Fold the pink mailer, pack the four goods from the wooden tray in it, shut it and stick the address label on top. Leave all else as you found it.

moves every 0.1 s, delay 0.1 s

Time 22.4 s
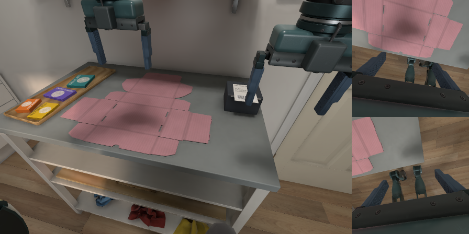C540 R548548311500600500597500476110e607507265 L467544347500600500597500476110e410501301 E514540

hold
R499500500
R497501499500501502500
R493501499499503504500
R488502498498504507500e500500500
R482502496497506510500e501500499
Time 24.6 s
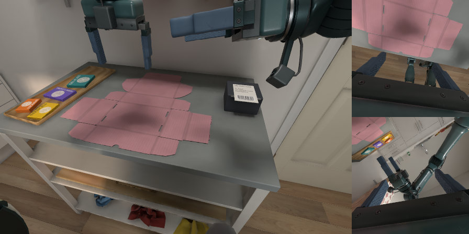C540 R500517323403513518478461411110e611513264 L467544347500600500597500476110e410501301 E514540

R527498552450532531500
R534508550449532532500
R539516545450532533500
R541523537452532532500
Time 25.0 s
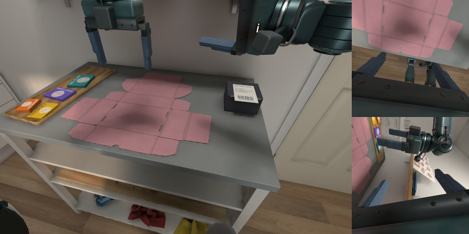C540 R511515345419501559483404479110e613516264 L467544347500600500597500476110e410501301 E514540

R541530528454532531500
R541537518456532529500
R540543508457532528500
R538546498459532526500
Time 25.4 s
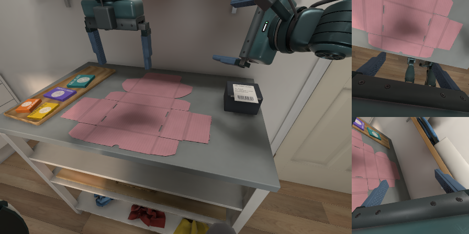C540 R529528358450523584535417543110e614519264 L467544347500600500597500476110e410501301 E514540

R534547487461532523500
R530546478462532519500
R525542471464530516500
R521538465466529513500
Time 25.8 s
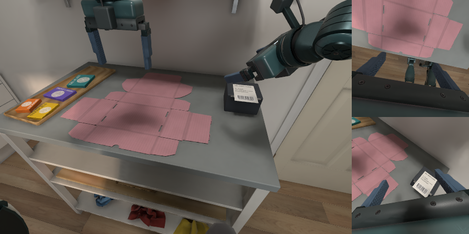C540 R544549353476560576581470550110e615521263 L467544347500600500597500476110e410501301 E514540

R518533462469527509500
R515527460472524507500
R513521460474522505500e501501499
R511516461476520502500e500503501
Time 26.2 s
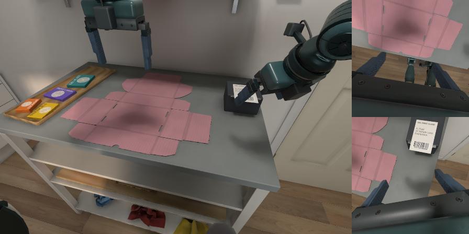C540 R552564337489587547598502519110e616521263 L467544347500600500597500476110e410501301 E514540

R509511463478517500500e500503502
R508507467481515499500e500502501
R507504472484512499500
R506503476487510499500
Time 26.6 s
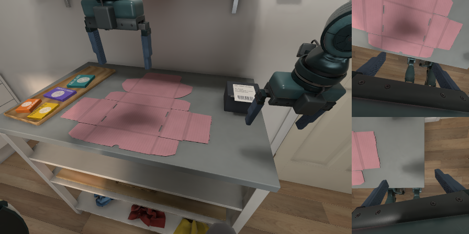C540 R557569321497598518599505490110e616522263 L467544347500600500597500476110e410501301 E514540

R504501482490508499500
R503500487493505499500
R502500492495503499500
R501500496
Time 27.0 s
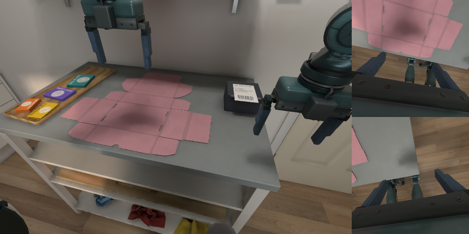C540 R559569312499600502597501478110e616522263 L467543347500600500597500476110e410501301 E514540

hold
hold
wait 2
L503501499499499499500
L506503498499497497500
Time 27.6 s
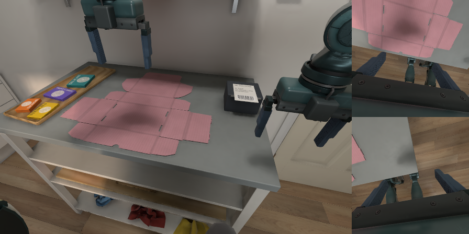C540 R559569311500600500597500476110e616521263 L467543347500600500597500476110e410501301 E514540

L510505496498496496500
L514506494496494494500
L519508493495492492500
L522509491494490491500e501503503
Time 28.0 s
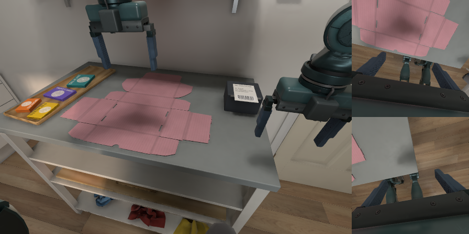C540 R559569311500600500597500476110e616521263 L471545345506600496598493482110e410502302 E514540

L526509489492488489500e501503503
L530508487489485488500e501505505
L533507485486483487500e501507506
L535506483484481487500
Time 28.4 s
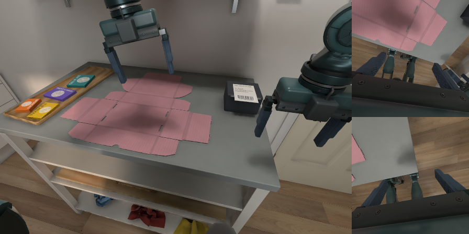C540 R559570311500600500597500476110e616521263 L483549341523596487597477503110e410504304 E514540

L537503482481479487500
L539500482478476487500
L539498482474474488500
L538495483470473489500
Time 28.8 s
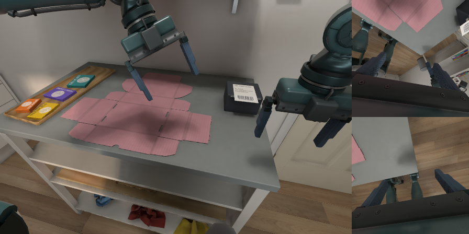C540 R559570311500600500597500476110e616522263 L499551333548584473584465541110e411508307 E514540

L538491485466472490500
L537489488462471491500
L535487493458470493500
L533486498453470495500
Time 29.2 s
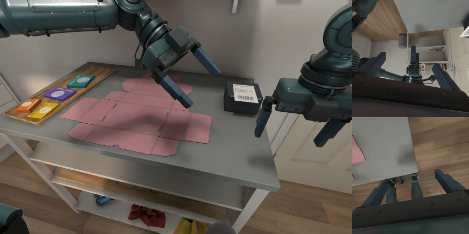C540 R559570311500600500597500476110e616522263 L516548327573558463553488584110e411514310 E514540

L530487503450470496500
L526489510447471498500
L523492517443471499500
L519496523441471499500
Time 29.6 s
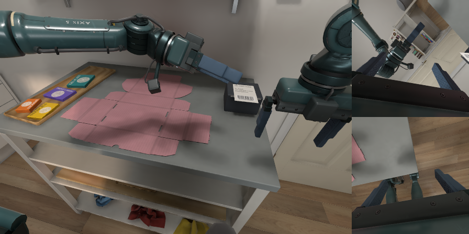C540 R559570311500600500597500476110e616522263 L529542328592526470512554583110e412520313 E514540

L515501529439470499500
L510507535437469500500
L504513538438469500500
L498518539440468500500
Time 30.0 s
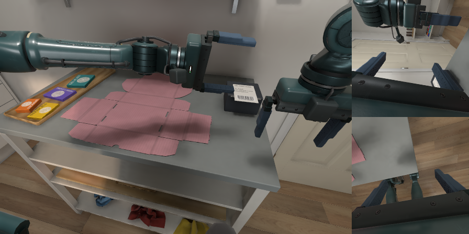C540 R559570311500600500597500476110e616522263 L536542340600509500491599505110e413526315 E514540

L492522536445467500500
L486524531450467501500
L481524526455468502500e500500500
L478523519460470503500e501494499
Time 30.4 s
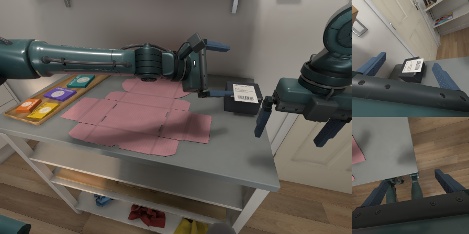C540 R559570311500600500597500476110e616522263 L533551356591524535510568428110e412529315 E514540

L475522511463471504500e501494499
R500500500 L473522504466473506500e500495499
L472521496468474507500e500494499
L471520489470475508500e500495499
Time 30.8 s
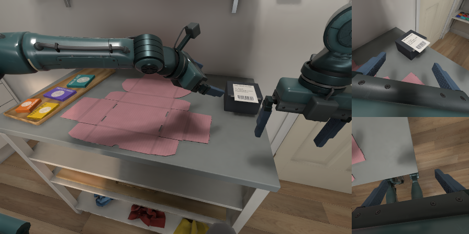C540 R559570311500600500597500476110e616521263 L522561361569553548545521413110e413527315 E514540

L471518484473477508500e501495499
L472515480475478509500e500495499
L472512476476480510500e503495500
L473509473478482511500e502496500
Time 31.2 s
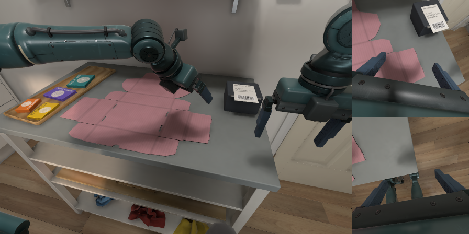C540 R559570311500600500597500476110e616522263 L510569355545580540573493432110e413525314 E514540

L474506473481484511500e501495499
L475503474483486511500e501496499
L477501475485488510500e502498500
L479499477487489510500e501498500
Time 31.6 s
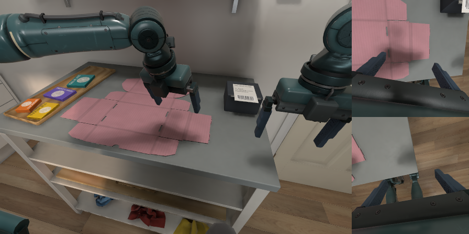C540 R559570311500600500597500476110e616522263 L498572343523595522589489456110e413523314 E514540

L481498479489491509500e502498500
L484497482491493508500
L486496485492494508500
L488496488494495507500
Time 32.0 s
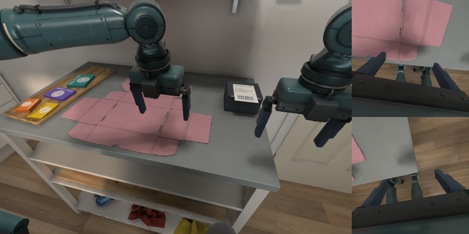C540 R559570311500600500597500476110e616522263 L490571333508599507595494470110e413522314 E514540

L492497491496496505500
L495498494497498503500
L497499497
L499500499
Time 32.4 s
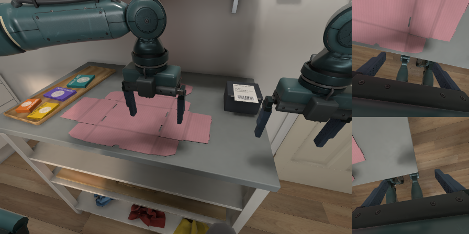C540 R559570311500600500597500476110e616522263 L486570329500600500597500476110e413521313 E514540

hold
hold
hold
B500503500
B500508500
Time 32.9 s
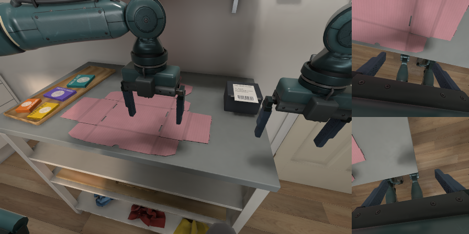C540 R559570311500600500597500476110e616522263 L486570329500600500597500476110e413521313 E514540

B499514500
B499519500
B499523501
B499526501
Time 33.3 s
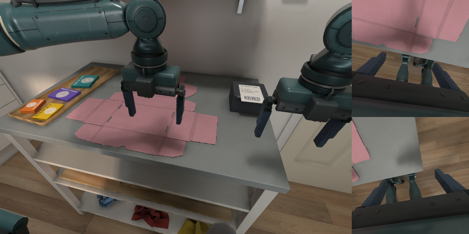C540 R559570311500600500597500476110e618522262 L486570329500600500597500476110e414521313 E514540

B499530501
B499532500
B499534500
B498535501
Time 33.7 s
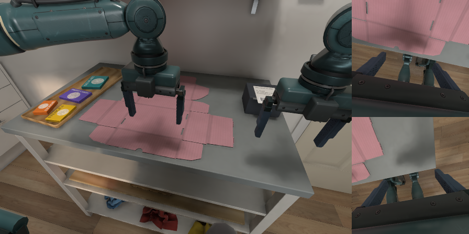C540 R559570311500600500597500476110e618522262 L486570329500600500597500476110e415521313 E514540

B498537501
B499536501
B499535500
B499534500
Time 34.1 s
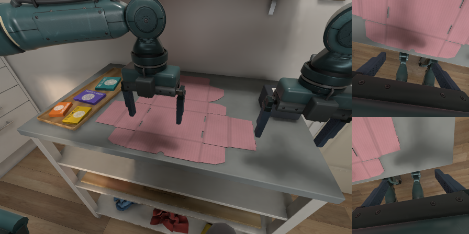C540 R559570311500600500597500476110e618522262 L486570329500600500597500476110e415521313 E514540

B499532501
B499528501
B499524500
B499521500
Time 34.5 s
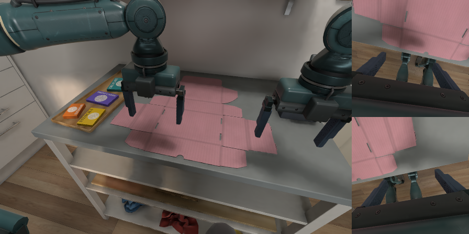C540 R559570311500600500597500476110e618521262 L486570329500600500597500476110e415521313 E514540

B499517501
B499512501
B500506500
hold
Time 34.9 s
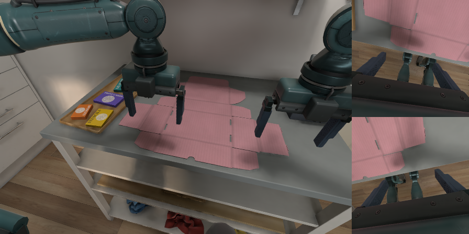C540 R559570311500600500597500476110e617521263 L486570329500600500597500476110e414521313 E514540

hold
hold
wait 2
E497498
E486491
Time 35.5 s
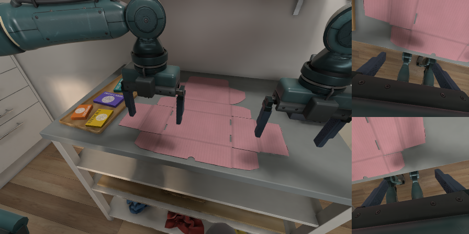C540 R559570311500600500597500476110e616521263 L486570329500600500597500476110e413521313 E514540

E476484
E476484
hold
hold
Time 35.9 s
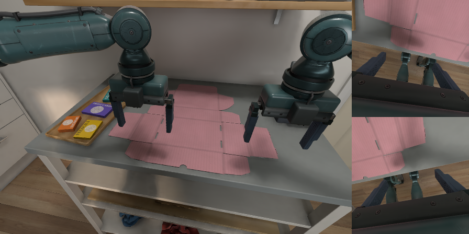C537 R552571315500600500599500484110e613523271 L478571327500600500599500484110e407522306 E509537

hold
hold
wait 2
R499502503500500500460 L499502503500500500460
R496510517500500500460 L496510518500500500460
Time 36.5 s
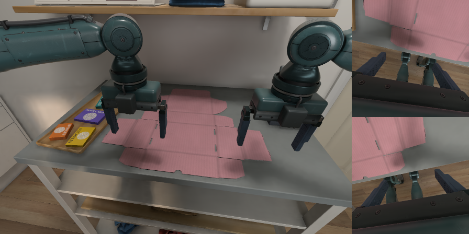C536 R550571316500600500599500486110e612523274 L476571326500600500599500486110e405522304 E508536

R493519533500500500460 L493519534500500500460
R491524540500500500460 L492523541500500500460
R491524540500500500460 L492523541500500500460
R491524540501500499460 L492523541500501500460
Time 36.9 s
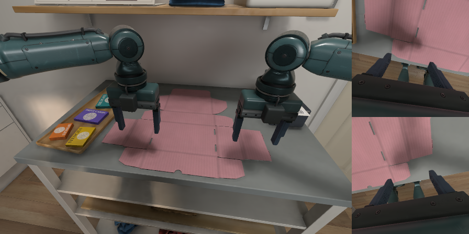C536 R547578328500600500599500486081e606526281 L473578338500600500599500486082e406527306 E508536

R491524540501500499460e474509521 L492524541500501500460e512510508
R492524536501500500460 L492524538501500500466
R494524530501500500460 L494523531
R496525518500500500465 L497524519
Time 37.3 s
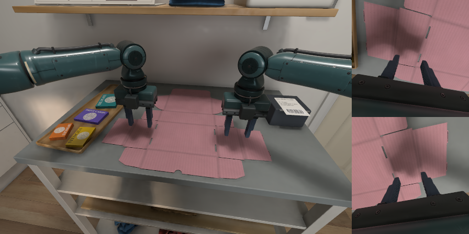C536 R543589345500600500599500486045e595531290 L469589356500600499599500486046e411532310 E508536

R498524507 L499524508
R500519502 L500519501
R500514500 L500514500
R500512500 L500513500
